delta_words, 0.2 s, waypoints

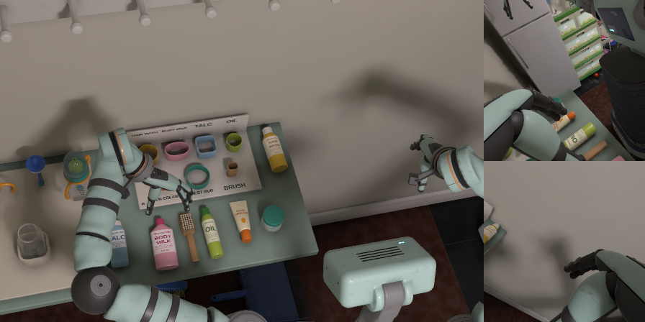R 518 1321 733, 0 100 0, 0 0 100, 81, tips 13 -10 103, 18 89 104, 3 90 105. L -5 1471 680, 7 94 -34, -98 0 -20, 71, tips 13 2 106, 18 -81 106, 3 -83 105. Base. Camera 1682, 9 87 48, 99 -11 0

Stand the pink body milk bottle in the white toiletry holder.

R right 0 tipaway 0 L left 2 down 47 tipaway 0 close 14t500487500i500509500m500506500 B500500500
